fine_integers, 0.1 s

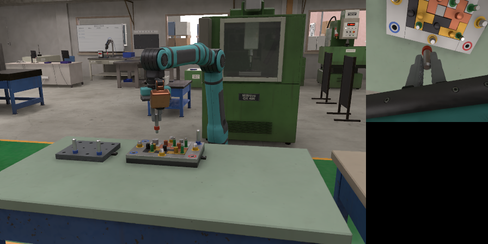R 719 -74 1038, 0 0 -100, -61 79 0, 14. Camera 1772 459 1331, -90 -36 -26, -37 93 -1
71937,-7438,103799,10053,-29732,42,1393

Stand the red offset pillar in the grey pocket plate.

70655,-1049,102342,10056,-29755,-55,995
